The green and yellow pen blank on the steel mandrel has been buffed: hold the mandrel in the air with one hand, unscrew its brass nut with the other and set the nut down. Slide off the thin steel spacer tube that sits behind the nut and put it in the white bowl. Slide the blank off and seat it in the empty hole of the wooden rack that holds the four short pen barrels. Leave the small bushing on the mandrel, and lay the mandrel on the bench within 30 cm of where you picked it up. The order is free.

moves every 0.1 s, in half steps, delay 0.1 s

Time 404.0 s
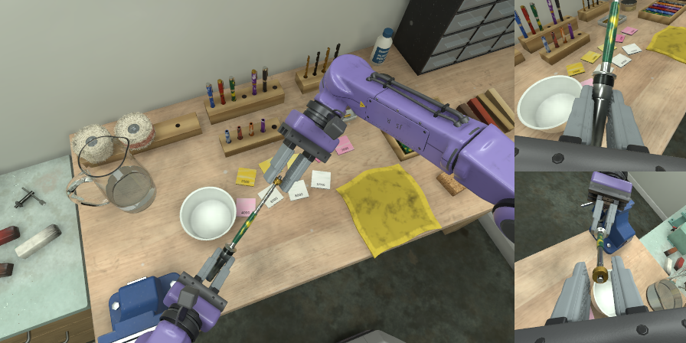C564 R506640314444552435419449529027e587595285 L481665287540539583582524449019e506649172

R500498500427568415500e503500503
R501498499427568415500
R501500499429568413500
R501500499429568413500e506498503
R500500500431564419500
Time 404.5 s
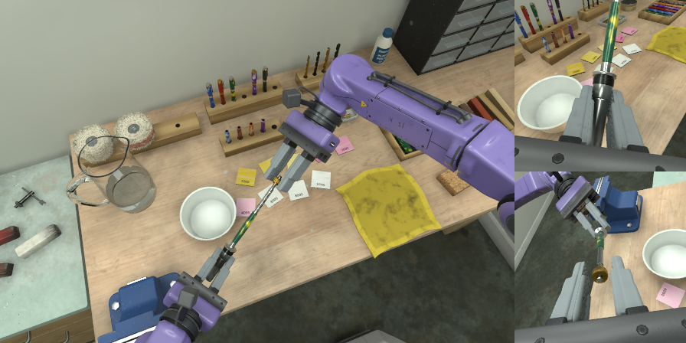C564 R506640314444552435443533575027e589595286 L481665287540539583582524449019e507649172

R500500500451544444500
R500500500477522472500
R501498499
R501498499500500500473
hold
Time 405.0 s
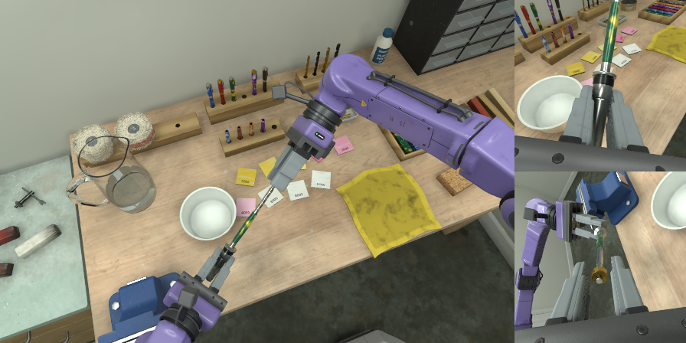C564 R506640314444552435487572569027e589595287 L481665287540539583582524449019e507649172

hold
R500500500500500500500
hold
hold
R501498499526476531500e495500494
R501498499551452562500
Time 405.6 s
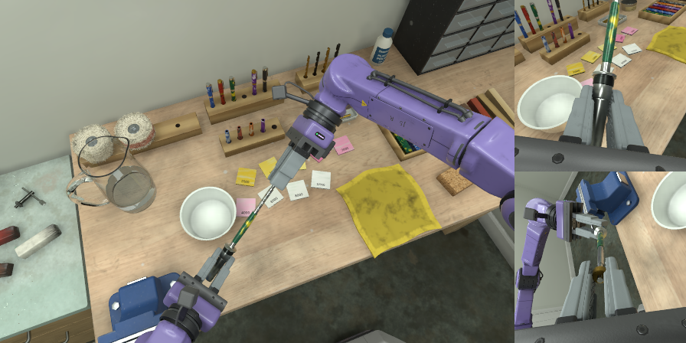C564 R506640314444552435487572568015e589595287 L481665287540539583582524449019e506649172

R501500499570436582500
R501500499573434585500e493500493
R500498500573432585500
R500498500573432585500e489504491
R499498499573432585500
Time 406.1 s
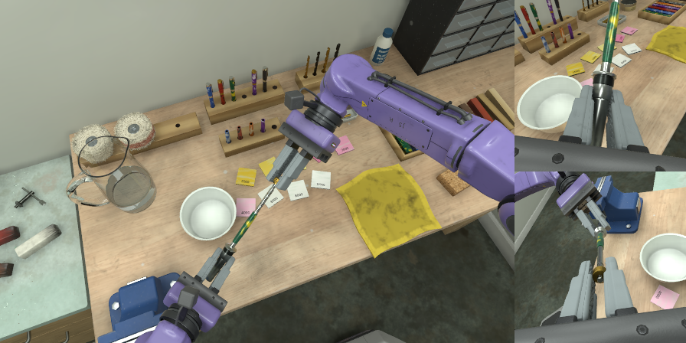C564 R506640314444552435429510570015e588595285 L481665287540539583582524449019e507649172

R501500499571432587500
R501500499573432588500e492502494
R501500499573432588500
R500498500574432587500e486502491
R499498499573432585500
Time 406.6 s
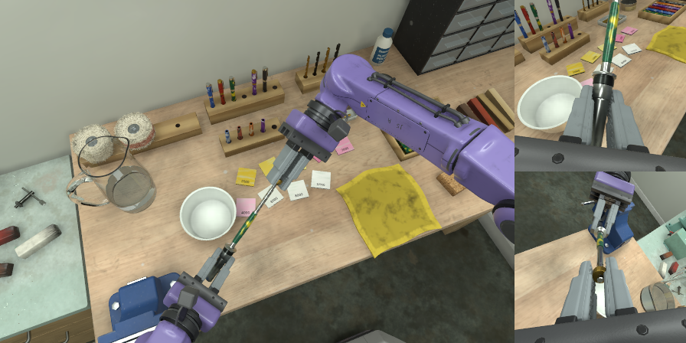C564 R506640314444552435427432508015e586595284 L481665287540539583582524449019e507649172

R499498499573432585500e488504492
R500500497573432585500
R501500499574430587500e488504490
R501500499573430588500
R501500499571430587500e486506491
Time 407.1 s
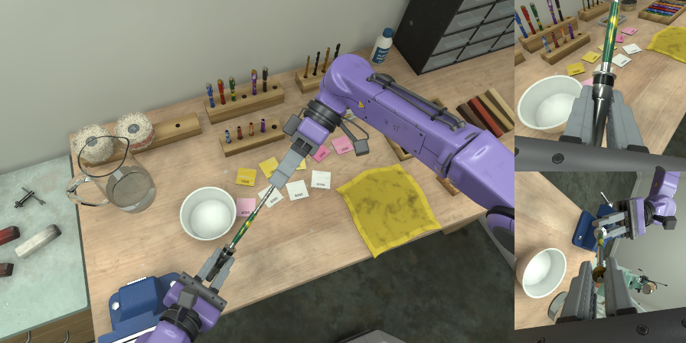C564 R506640314444552435497421439015e584596282 L481665287540539583582524449019e506649172

R499500499573432585500
R499500499573432585500
R500498497573432585500e488506490
R501500499573432585500
R501500499573432588500e482510486
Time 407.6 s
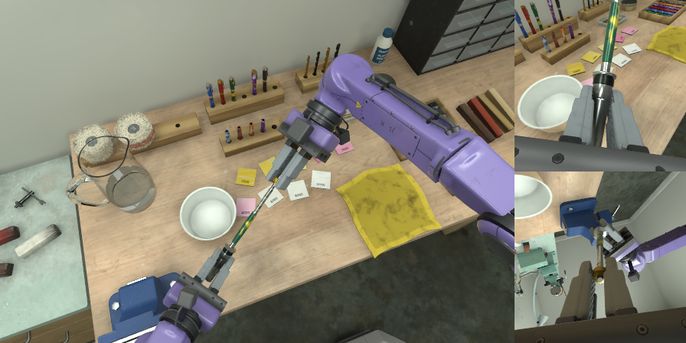C564 R506640314444552435570488430015e581597280 L481665287540539583582524449019e506649172

R500500497573432588500
R499500499573432585500
R499498499573432585500e484510488
R500500497573432585500
R501500499573432588500
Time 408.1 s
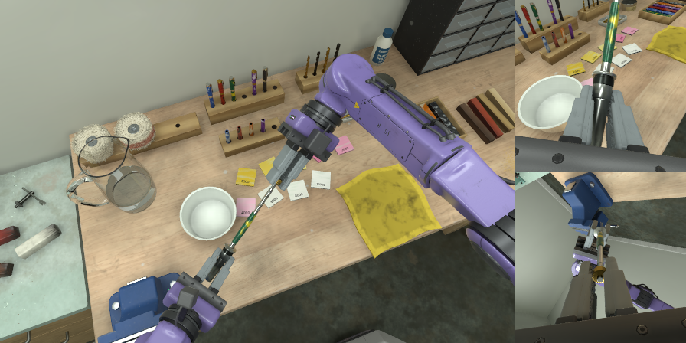C564 R506640314444552435574567490015e578599278 L481665287540539583582524449019e506649172

R500500497569436581500e484512488
R501500499549454556500
R499500499523478528512
hold
hold
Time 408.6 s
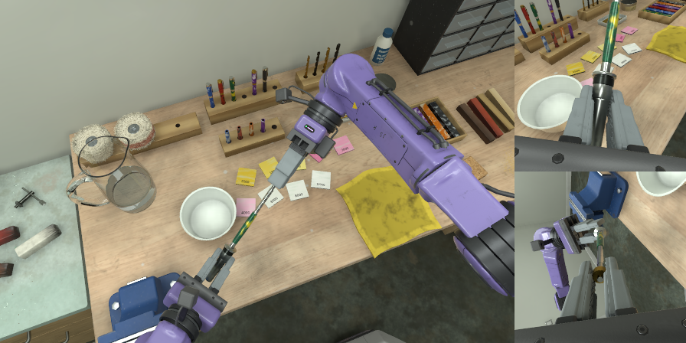C564 R506640314444552435524585547023e575601276 L481665287540539583582524449019e506649172

hold
R503498500495504494500
R501498499474524469500
R501498499450546440500
R501500499433562421500e514490509
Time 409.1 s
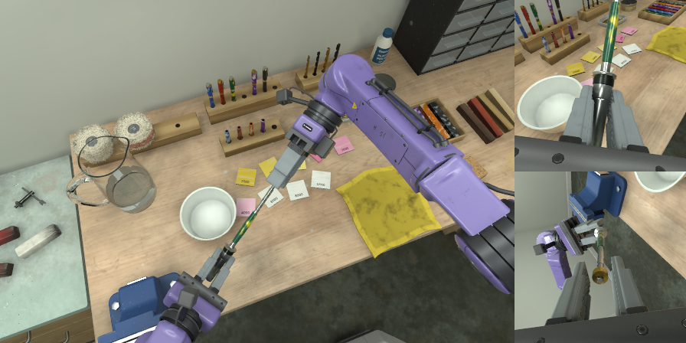C564 R506640314444552435536586537027e575601276 L481665287540539583582524449019e507649172

R501500501429568416500
R500500500427568415500
R500498500429568413500e514490509
R501498499427568412500
R501498499429568413500
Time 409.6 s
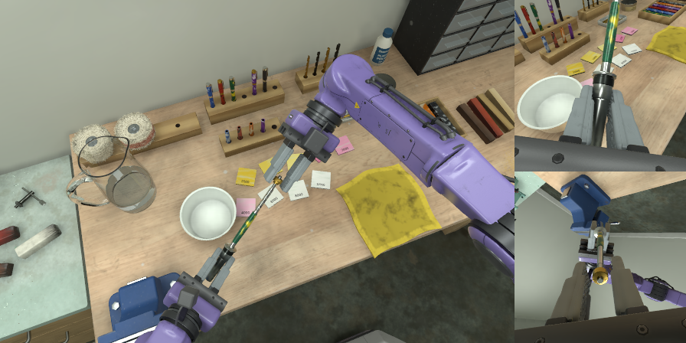C564 R506640314444552435583542463027e579598279 L481665287540539583582524449019e507649172

R501500499427568415500e514494509
R500500500427568415500
R500500500427568415500
R500498500427568415500e512494510
R501498499427568415500
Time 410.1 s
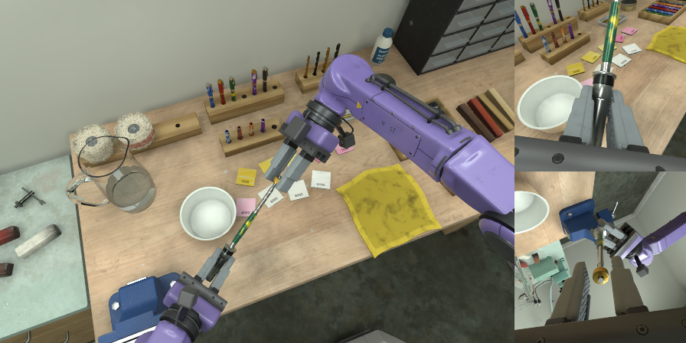C564 R506640314444552435549457424027e582597281 L481665287540539583582524449019e506649172

R501500499426568413500e508496506
R501500499426568413500
R500500500426568413500
R500498500427568415500e510498507
R501498499427568415500
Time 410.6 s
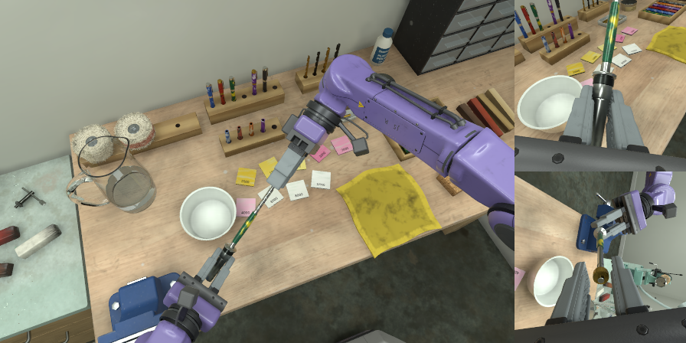C564 R506640314444552435467414461027e585596283 L481665287540539583582524449019e506649172

R501498499429568413500
R501498499429568413500e508498506
R500498500427568415500
R501500501427568415500e504498504
R500500500427568415500
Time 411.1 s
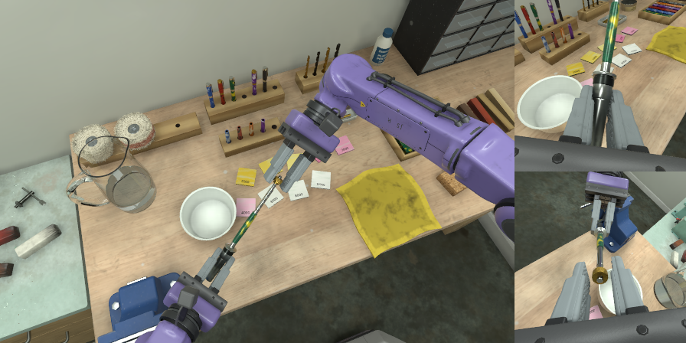C564 R506640314444552435418456536027e587595285 L481665287540539583582524449019e507649172

R501500499426568413500
R501498499427570415500e506500503
R501498499427568415500
R500498500427568415500
R500498500431564419500e504498504
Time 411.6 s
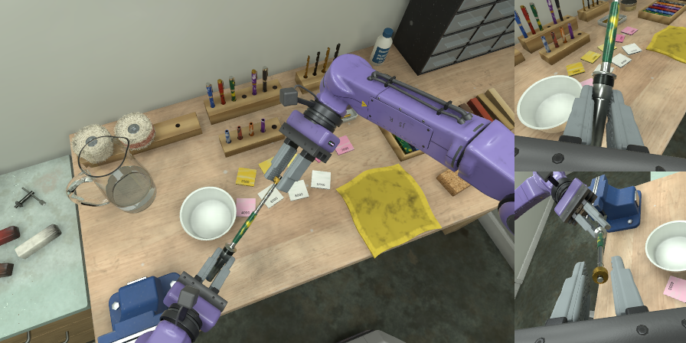C564 R506640314444552435450541576027e588595286 L481665287540539583582524449019e507649172

R501500501453544443500
R501500499477522472500
hold
R500500497500500500473
hold
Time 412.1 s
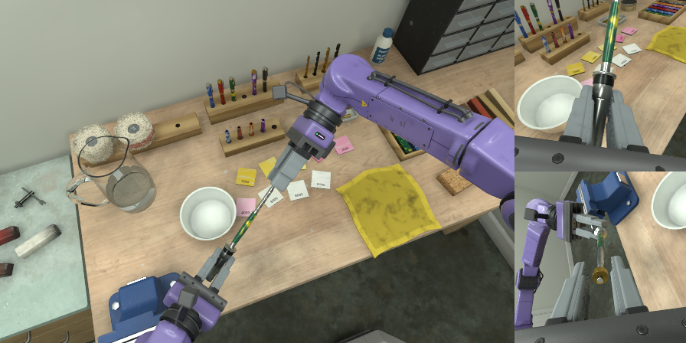C564 R506640314444552435487572568024e589595287 L481665287540539583582524449019e507649172

hold
R501500499500500500500
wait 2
R500498500526476531500
R500498500553452560500e494502497
R500500500569436581500
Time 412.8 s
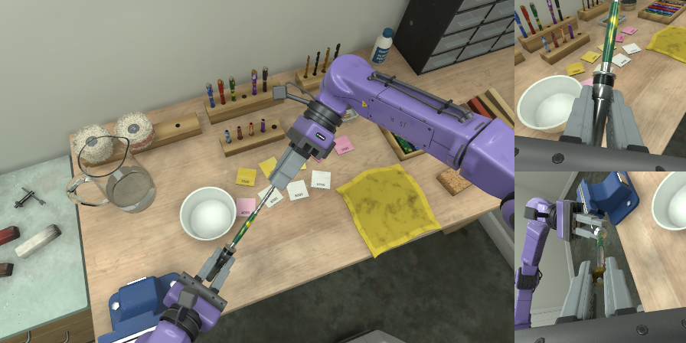C564 R506640314444552435481568571015e589595287 L481665287540539583582524449019e507649172

R501500499573432585500e490502493
R501500499573432585500
R501498499574432587500
R500500500573432585500e492502494
R500500500573432585500
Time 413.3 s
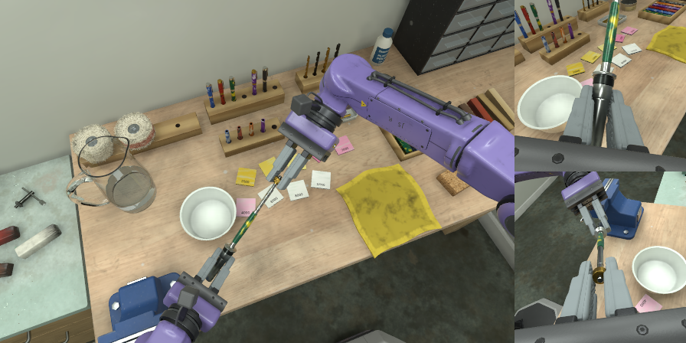C564 R506640314444552435421493561015e588595286 L481665287540539583582524449019e507649172

R500500500571432587500e489504491
R500498497573432588500
R500498497573432588500
R500498497574432587500e489502491
R500500500573432585500
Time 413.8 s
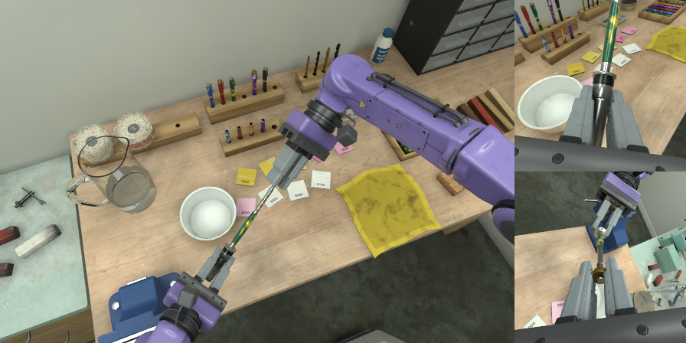C564 R506640314444552435437423492015e586595284 L481665287540539583582524449019e506649172

R500500500573432585500e486506491
R500500500573432585500
R501498499574432587500e488504490
R500498497574432587500
R500500497571432587500e485506489
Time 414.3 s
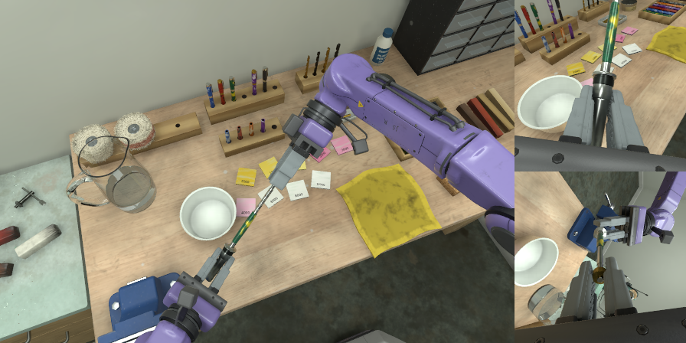C564 R506640314444552435515429431015e584596282 L481665287540539583582524449019e506649172

R499500499571432587500
R500500500573430585500
R501500499574432587500e485506489
R501498499574432587500
R500500497571432587500
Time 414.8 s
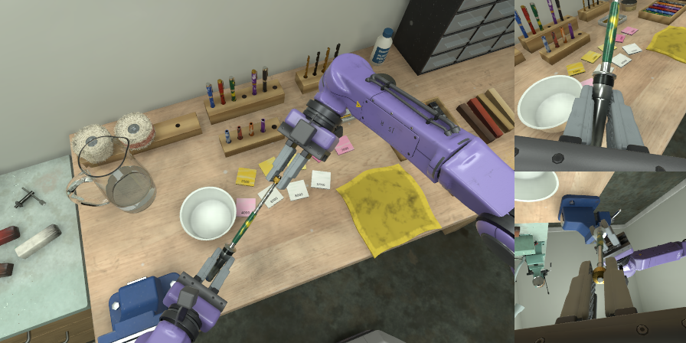C564 R506640314444552435578506438015e581597280 L481665287540539583582524449019e506649172

R499500499573432585500e483510491
R499500499573432585500
R501500499574432587500e479512486
R500500497571430587500
R500500497569434581500
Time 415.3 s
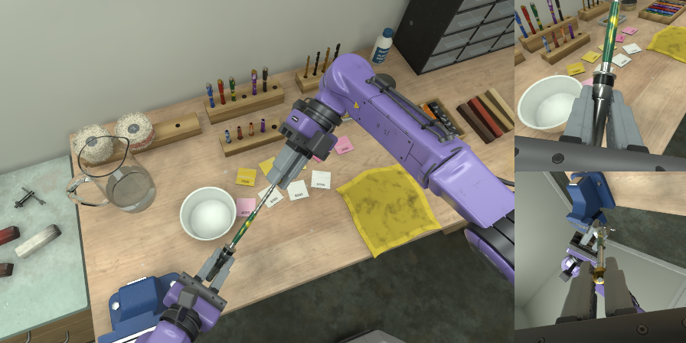C564 R506640314444552435564576506015e577599277 L481665287540539583582524449019e506649172

R499498499547456557500
R501500499523478528512
hold
R501500499
hold
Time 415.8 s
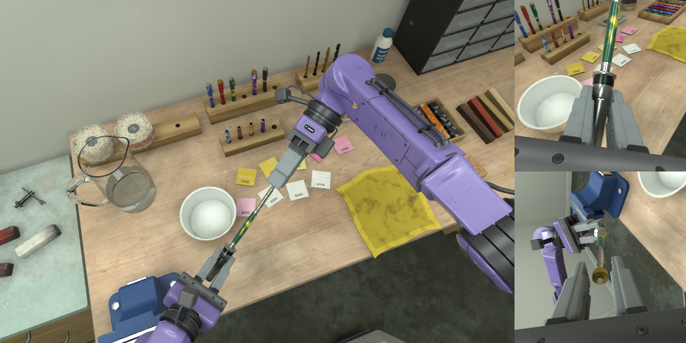C564 R506640314444552435523585548027e576601276 L481665287540539583582524449019e507649172

R500500500495504494500
R500500500474524469500e500498500
R501498499450548443500
R501498499434564422500
R501498499427568415500e517490509
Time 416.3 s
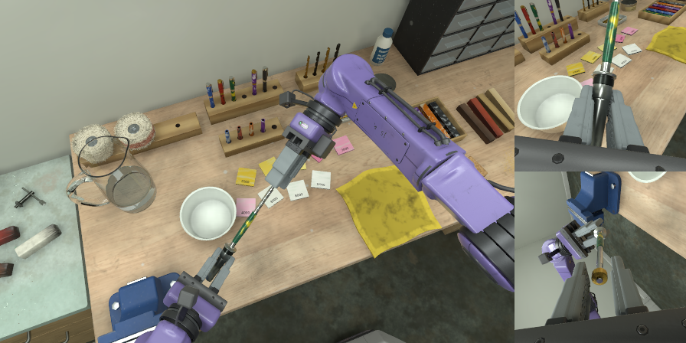C564 R506640314444552435549584524027e576600277 L481665287540539583582524449019e507649172

R500498500427568415500
R500500500427568415500 L500498500
R500500500427568415500e515492511
R501498499426568413500
R501498499426568413500e511494509
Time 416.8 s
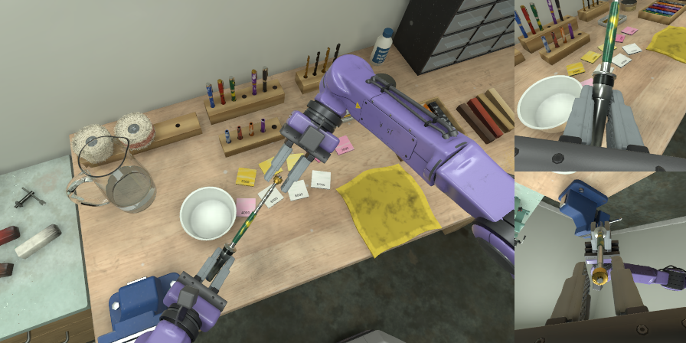C564 R506640314444552435582526450027e580598279 L481665287540539583582524449019e507649172

R501498499429568413500
R501500499429566413500
R500500500427568415500e512496510
R500498500427568415500
R500500500427568415500e508498506
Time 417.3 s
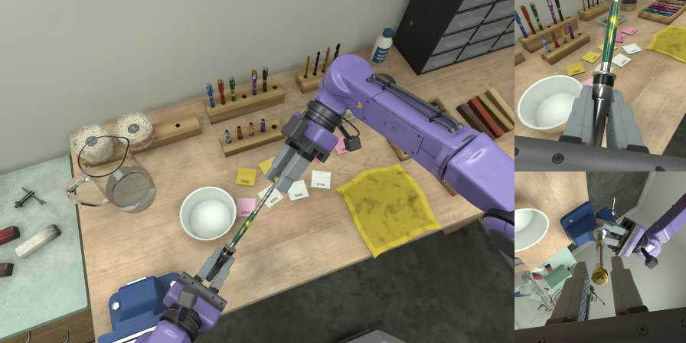C564 R506640314444552435534443425027e583596282 L481665287540539583582524449019e507649172

R501498499426568413500
R501500499426568413500e510498507
R501498499427568415500
R500500500427568415500e508498506
R501498501427568415500
